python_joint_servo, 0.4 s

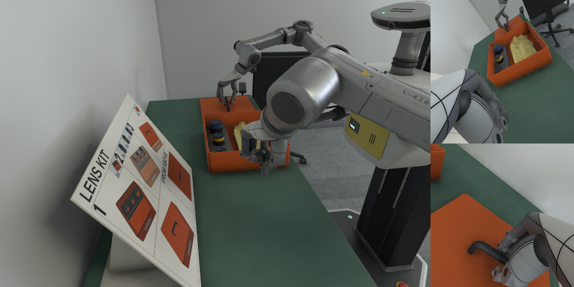R joints 108 105 -110 111 -92 48 -149, 538 -427 861, 0 0 -100, 100 -1 0, 12, tips 16 35 134, 25 63 136, 6 64 135, -11 67 131. L joints 75 85 -47 108 126 -76 -30, 561 304 973, 0 0 -100, -25 97 0, 0, tips 23 -48 87, 19 -51 134, 6 -47 81, -11 -44 72. Torso joints 498. Base. Camera 698 751 1300, -7 -87 -49, -99 10 -3
right.servo_j([1.885, 1.828, -1.921, 1.944, -1.612, 0.829, -2.602])
right.gripper.move(0.012)
right.move_thumb(0.016, 0.035, 0.134)
right.move_index(0.025, 0.063, 0.136)
right.move_middle(0.006, 0.064, 0.135)
right.move_ring(-0.011, 0.067, 0.131)
left.servo_j([1.315, 1.487, -0.813, 1.886, 2.204, -1.323, -0.522])
left.gripper.move(0.000)
left.move_thumb(0.023, -0.048, 0.087)
left.move_index(0.019, -0.051, 0.134)
left.move_middle(0.006, -0.047, 0.081)
left.move_ring(-0.011, -0.044, 0.072)
torso.move(0.498)
base.move(0.000, 0.000, 0.000)

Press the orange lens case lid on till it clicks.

right.servo_j([1.881, 1.828, -1.921, 1.946, -1.616, 0.826, -2.599])
right.gripper.move(0.001)
right.move_thumb(0.017, 0.042, 0.135)
right.move_index(0.025, 0.061, 0.136)
right.move_middle(0.006, 0.055, 0.136)
right.move_ring(-0.012, 0.065, 0.131)
left.move_thumb(0.023, -0.048, 0.086)
left.move_index(0.018, -0.051, 0.134)
left.move_ring(-0.011, -0.043, 0.072)
